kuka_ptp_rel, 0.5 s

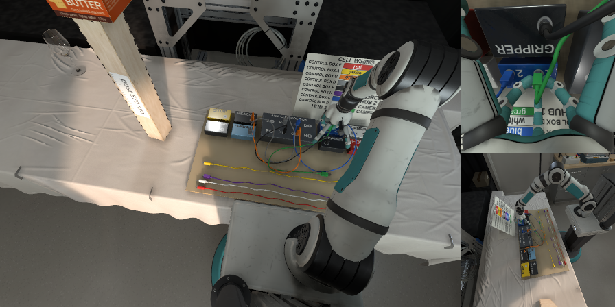R joints 15 49 92 -2 34 -48, 636 -160 72, 7 -4 -100, 82 57 3, 111, tips 0 -118 127, 112 -36 129, 10 8 143, -35 49 147, -12 -7 144. Torso joints 663. Base. Camera 6 197 870, 46 8 -88, 17 -99 0

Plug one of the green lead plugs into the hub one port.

PTP_REL {A1 0.00, A2 1.50, A3 -0.62, A4 -0.05, A5 -0.83, A6 0.05}
GRIP(96.4)
SET_index({index_x -1.7, index_y 0.0, index_z 0.7})
